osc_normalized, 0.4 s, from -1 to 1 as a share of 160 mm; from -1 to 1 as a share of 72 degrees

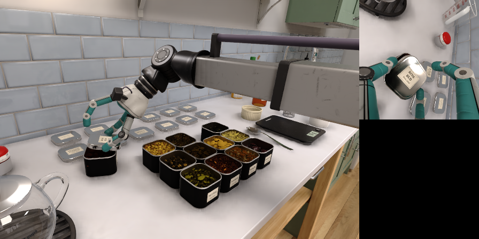R 803 -390 1003, 68 26 -69, 59 -76 29, 79, tips 0 -56 146, 31 18 145, -42 27 147. Camera 574 93 1242, 5 -93 -37, -100 -7 4

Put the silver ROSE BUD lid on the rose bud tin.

[0.045, 0.038, -0.063, 0.013, 0.053, 0.007, 0.11, 0.000, 0.000, 0.000, 0.000, 0.000, 0.000, 0.000, 0.000, 0.000]
